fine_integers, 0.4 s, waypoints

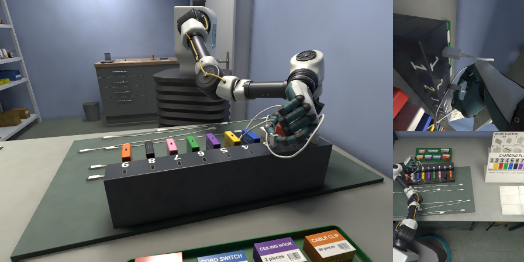R 349 -740 146, -71 -44 -55, 53 -85 1, 4, tips 18 33 107, 18 60 109, 6 45 63, -10 43 56, -22 42 51. Base. Camera 320 -1191 347, -25 89 -39, 96 27 -2
34912,-74022,14630,24580,6910,-13160,387,1796,3334,10696,1827,5950,10873,632,4491,6273,-991,4278,5580,-2183,4190,5063,0,0,0

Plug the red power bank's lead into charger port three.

34864,-73985,14345,24580,6910,-13155,0,2062,5689,9137,2354,3654,9083,633,4423,6258,-1020,4327,5574,-2155,4149,5100,-19,11,1
